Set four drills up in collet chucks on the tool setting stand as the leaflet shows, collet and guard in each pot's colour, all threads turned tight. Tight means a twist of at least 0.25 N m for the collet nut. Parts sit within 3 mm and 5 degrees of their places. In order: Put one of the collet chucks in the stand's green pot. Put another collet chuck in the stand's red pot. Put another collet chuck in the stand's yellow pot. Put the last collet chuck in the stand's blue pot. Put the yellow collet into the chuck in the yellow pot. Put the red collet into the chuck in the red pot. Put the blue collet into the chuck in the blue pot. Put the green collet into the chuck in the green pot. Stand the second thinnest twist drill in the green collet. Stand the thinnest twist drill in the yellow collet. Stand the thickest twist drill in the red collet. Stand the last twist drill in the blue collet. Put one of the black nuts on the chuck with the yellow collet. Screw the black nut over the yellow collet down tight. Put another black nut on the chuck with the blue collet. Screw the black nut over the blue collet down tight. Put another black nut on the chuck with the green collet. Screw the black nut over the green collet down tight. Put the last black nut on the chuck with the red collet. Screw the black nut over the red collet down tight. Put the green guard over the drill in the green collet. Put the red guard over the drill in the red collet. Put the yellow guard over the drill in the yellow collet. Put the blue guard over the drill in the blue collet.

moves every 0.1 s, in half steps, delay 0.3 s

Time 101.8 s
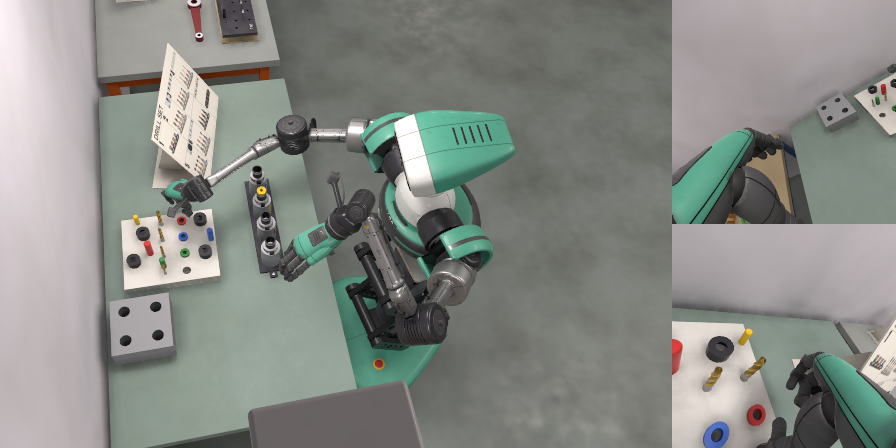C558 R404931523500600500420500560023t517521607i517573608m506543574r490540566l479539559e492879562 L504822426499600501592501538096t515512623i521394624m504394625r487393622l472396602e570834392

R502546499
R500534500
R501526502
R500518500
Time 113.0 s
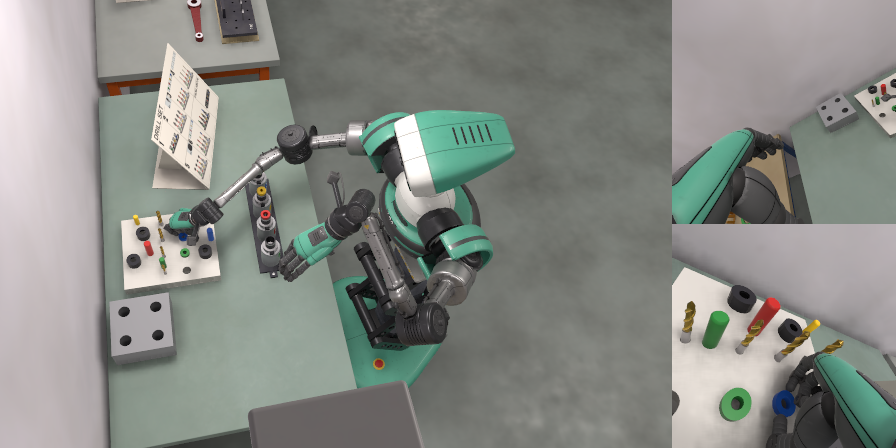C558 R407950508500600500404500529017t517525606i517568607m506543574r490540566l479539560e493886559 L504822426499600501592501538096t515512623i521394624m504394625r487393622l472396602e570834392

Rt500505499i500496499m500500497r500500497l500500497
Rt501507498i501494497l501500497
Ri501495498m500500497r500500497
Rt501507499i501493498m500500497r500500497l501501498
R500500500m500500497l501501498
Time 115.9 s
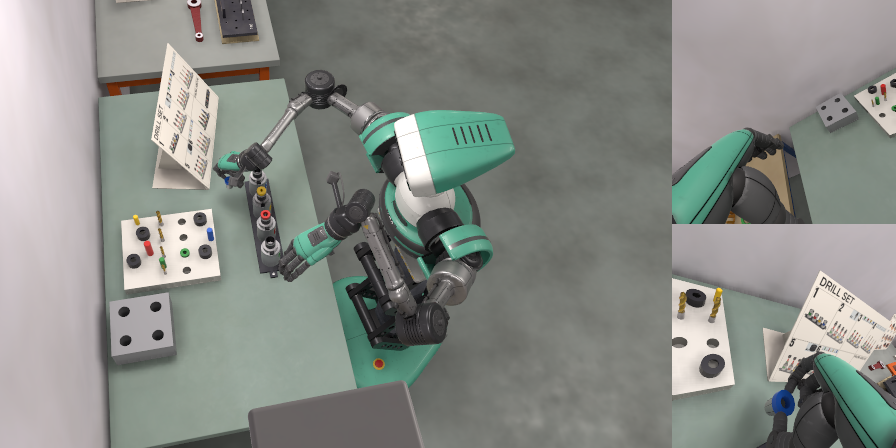C558 R445917544499600500414500552014t517527607i517566608m506545562r490542556l478542551e513870605 L504822426499600501592500538096t515512623i521394624m504394625r487393622l472396602e570834392

R544504542501508497500
R529508527
R514506513500502500500
hold
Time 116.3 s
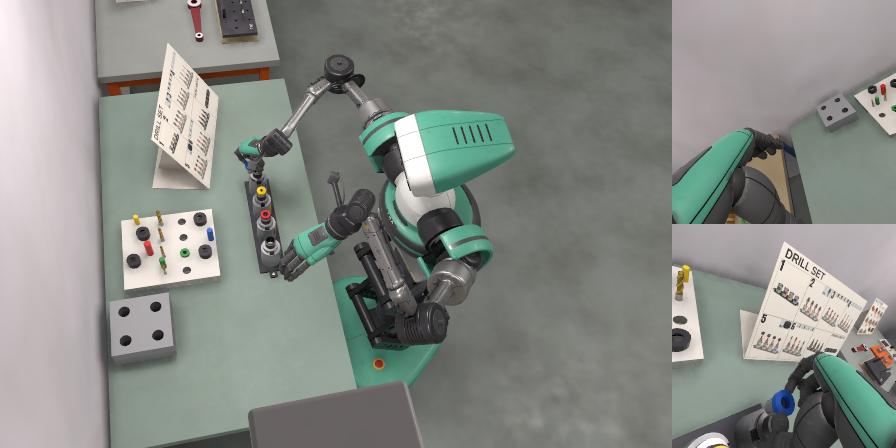C558 R460915557499600500419499558014t517527607i517566608m506545562r490542556l478542551e527864615 L504822426499600501592501538096t515512623i521394624m504394625r487393622l472396602e570834392

hold
R500500500501500497500
hold
hold
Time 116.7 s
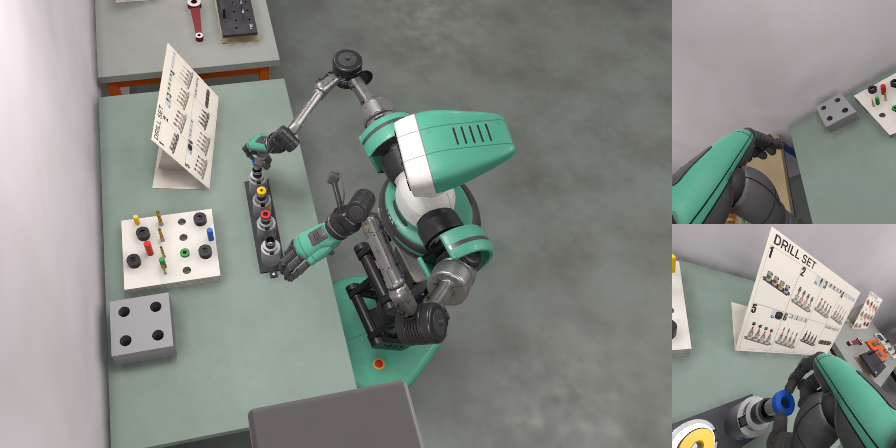C558 R463916561499600500420499560014t517527607i517566608m506545562r490542556l478542551e532862618 L504822426499600501592501538096t515512623i521394624m504394625r487393622l472396602e570834392

R499508503
R500520504
R500524504
R501522502499500503500
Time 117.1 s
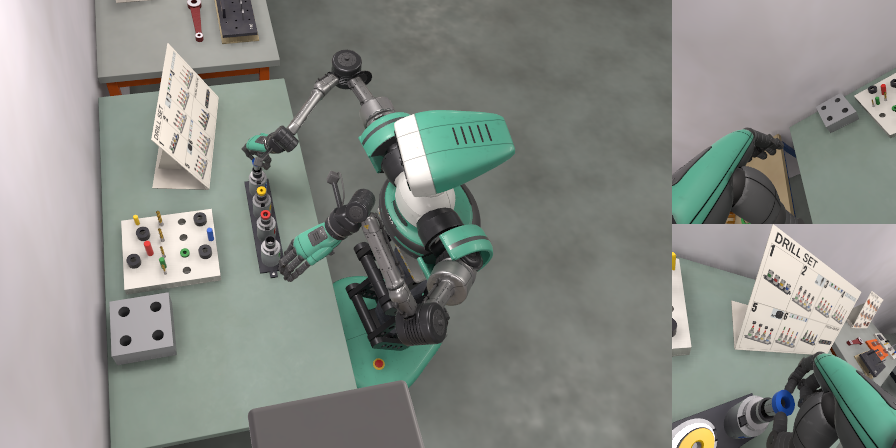C558 R463916561501600500420500560014t517527607i517566608m506545562r490542556l478542551e531863618 L504822426499600501592501538096t515512623i521394624m504394625r487393622l472396602e570834392

R500524500
R500526500
R500524500t499505498i502492496
R500516500
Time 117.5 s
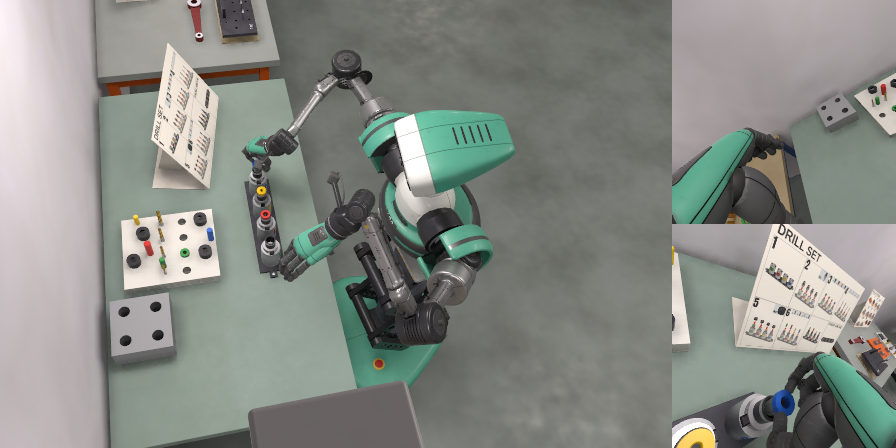C558 R463921562500600500420500560014t517527607i517566608m506545562r490542556l478542551e532863618 L504822426499600501592501538096t515512623i521394624m504394625r487393622l472396602e570834392

R500508500
hold
hold
hold
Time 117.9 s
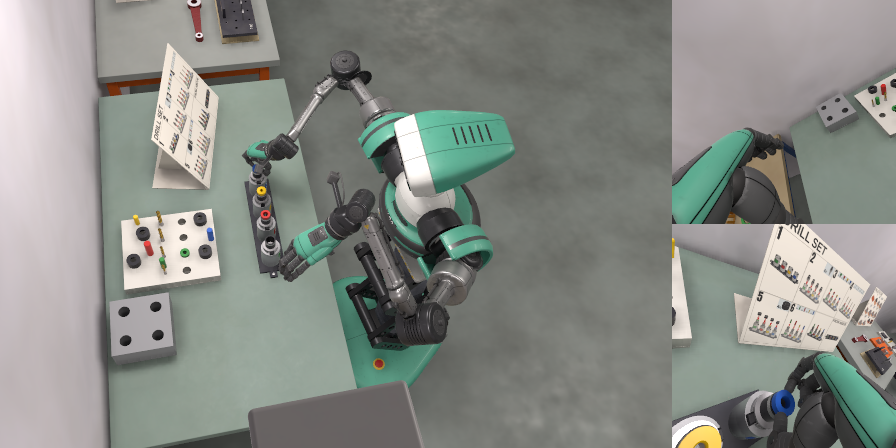C558 R463926562500600500420500560014t517527607i518566608m506545562r490542556l478542551e531863617 L504822426499600501592501538096t515512623i521394624m504394625r487393622l472396602e570834392

Rt499503499i500496499
Rt500500501i500499500
Rt500499500i500501500
Rt500498500i500502500
Rt500497500i500502500
Rt500496501i500503500
Rt499495501i499504500m500499504r500500503l500499502
Rt500497500m500498507r500499504l501497503
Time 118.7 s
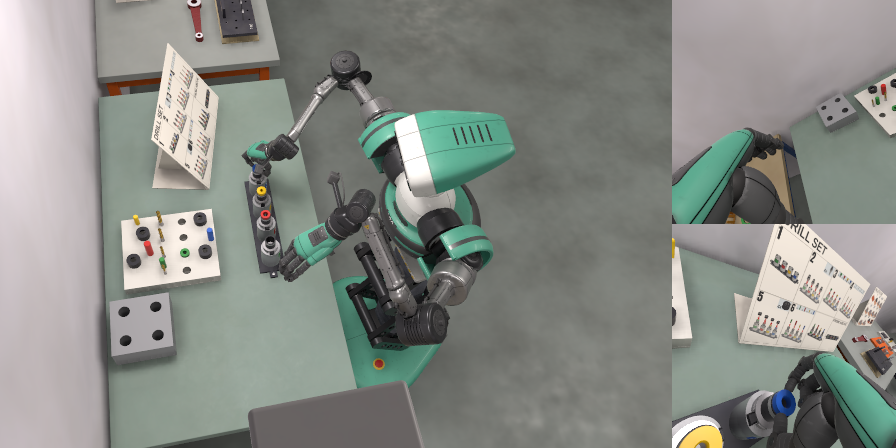C558 R463926562499600500420500560017t517525606i518568608m506545562r490542556l478542551e531863617 L504822426499600501592501538096t515512623i521394624m504394625r487393622l472396602e570834392

Rt500499499m500499508r501497504l501498505
Rm500499507r500499505l500499503
R500490500m500500505l500500502
R500474500r500500504l500500502
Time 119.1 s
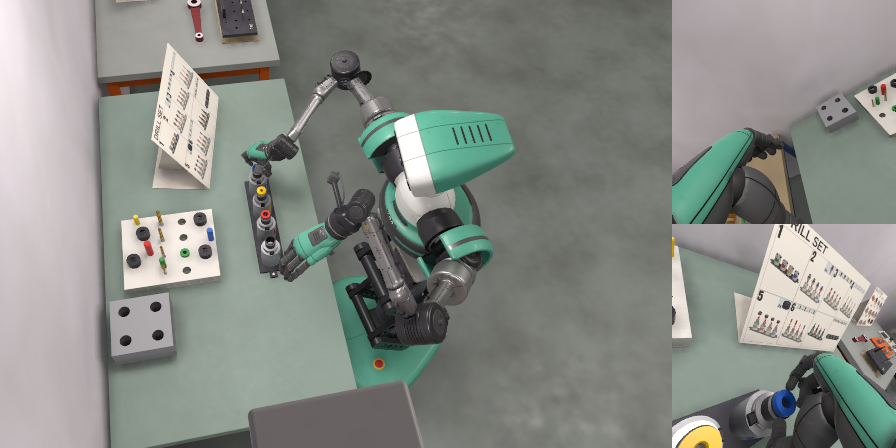C558 R463926562500600500420500560023t516521607i517572608m506544567r490541559l478539554e531863617 L504822426499600501592501538096t515512623i521394624m504394625r487393622l472396602e570834392

R492468493500502500500r500500502
R475474480500506500500m500500501r500500502l501500502
R455484465500510500500
R433494450500514500500r500500501l501500502
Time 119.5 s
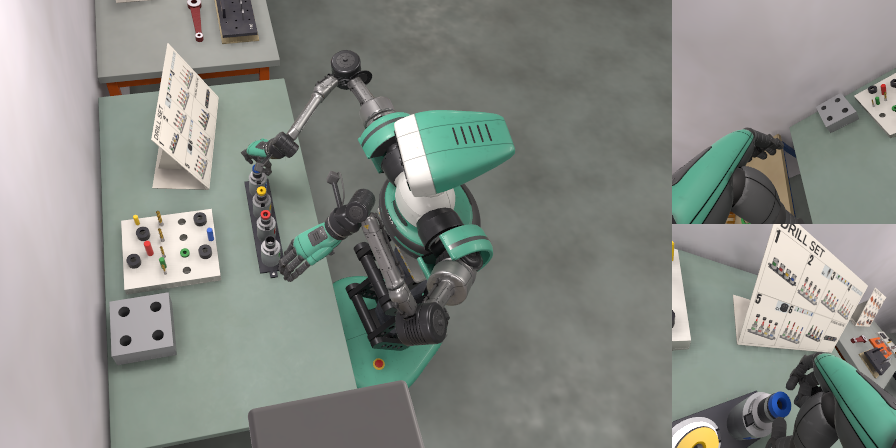C558 R463923562499600500420500560022t517521606i517572608m506543573r490540564l478539557e531863618 L504822426499600501592501538096t515512623i521394624m504394625r487393622l472396602e570834392

R421504441500516500500l500500501
R418508436500516500500e418536424
R421510437501516502500e422524415
R421510437501516502500e432522412
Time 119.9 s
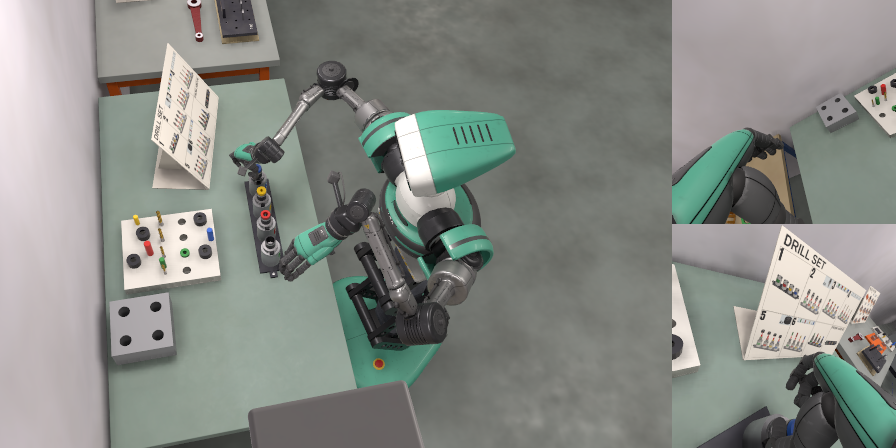C558 R452920553500600500425500566022t517521606i517572608m506543574r490540566l479539559e520869611 L504822426499600501592501538096t515512623i521394624m504394625r487393622l472396602e570834392

R420514439501514502500
R417514439501516502500
R424514442499516503500
R431512447499512503500
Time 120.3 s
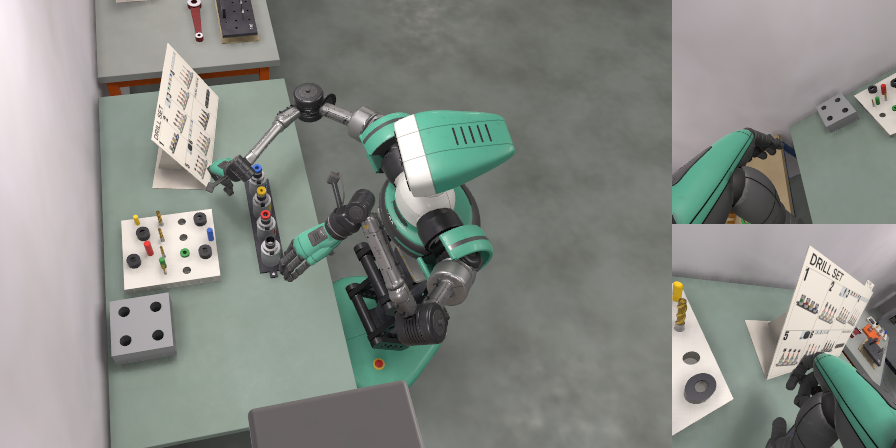C558 R434923539501600500434500575022t517521606i517572608m506543574r490540566l479539559e503875592 L504822426499600501592501538096t515512623i521394624m504394625r487393622l472396602e570834392

R441510457501510502500
R457506469502508503500
R474504482500506504500
R490502494499502503500
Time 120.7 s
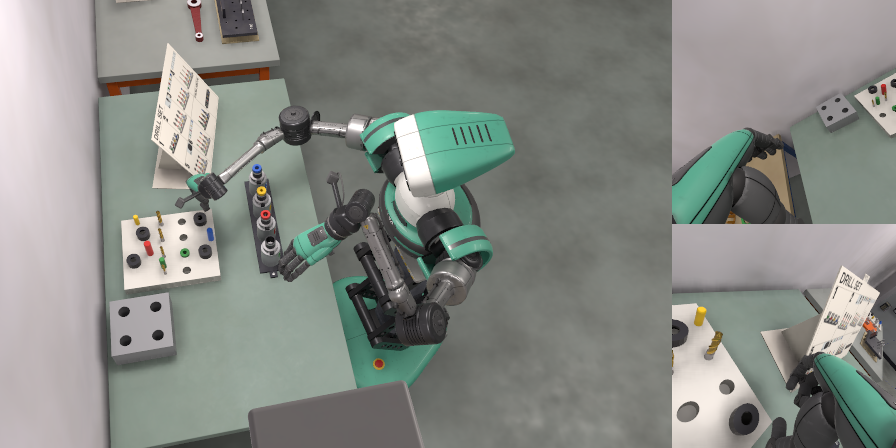C558 R418926527501600500442501582022t517521606i517572608m506543574r490540566l479539559e493878570 L504822426499600501592501538096t515512623i521394624m504394625r487393622l472396602e570834392

hold
hold
hold
B499498504
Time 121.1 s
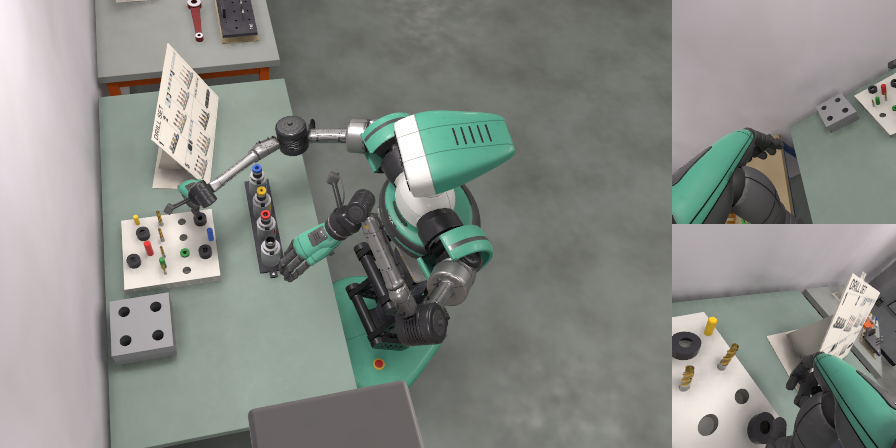C558 R414926523500600500445500584022t517521606i517572608m506543574r490540566l479539559e491877560 L504822426499600501592501538096t515512623i521394624m504394625r487393622l472396602e570834392

B496490516
B493480533
B491471548
B489465558
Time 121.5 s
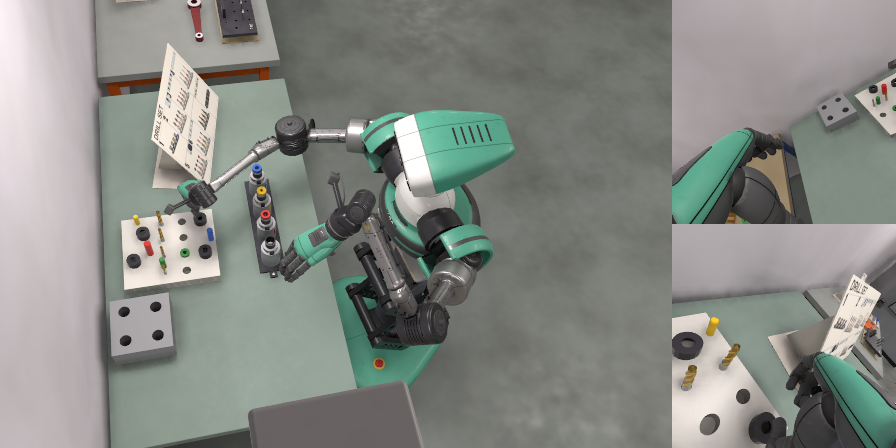C558 R413927522500600500444500583022t517521606i517572608m506543574r490540566l479539559e491877560 L505822425499600501592500539096t515512623i521394624m504394625r487393622l472396602e571834392

B487461564
R498500501 B487461565
B489464561
B491470551
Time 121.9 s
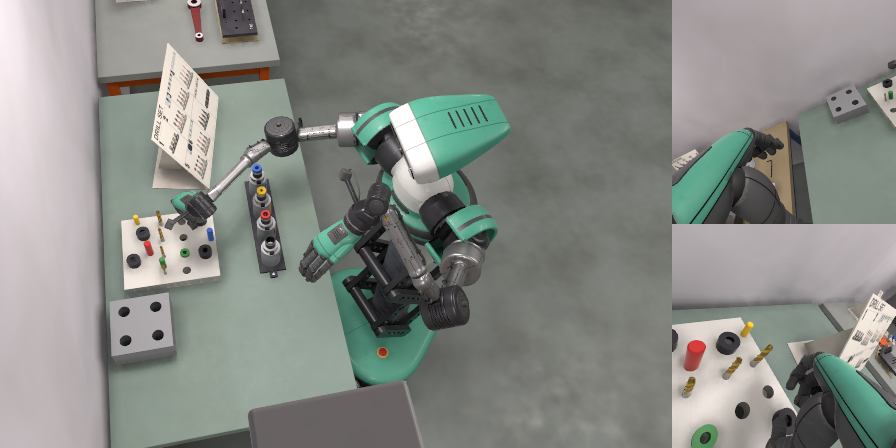C558 R411926509500600500432500573022t517521606i517572608m506543574r490540566l479539559e483877559 L516822428499600501585501553096t515512623i521394624m504394625r487393622l472396602e585834403

B493479537
B496489520
hold
hold
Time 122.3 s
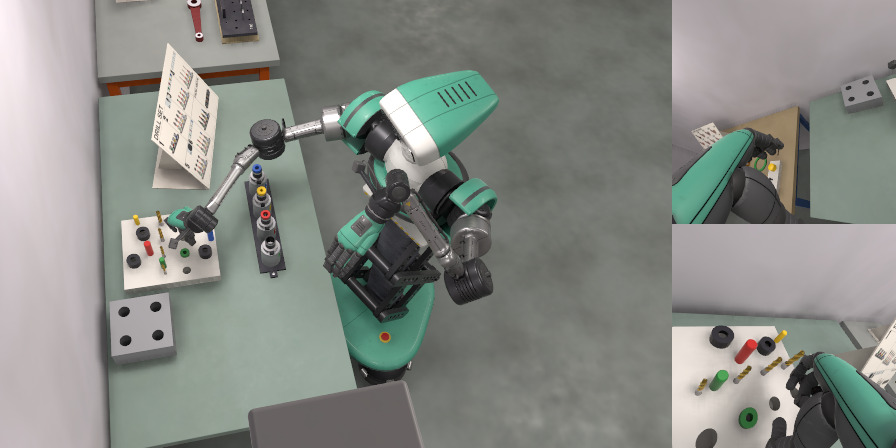C558 R410926494500600500421500561022t517521606i517572608m506543574r490540566l479539559e473877554 L528822432499600500575501566096t515512623i521394624m504394625r487393622l472396602e601834420

hold
hold
hold
hold
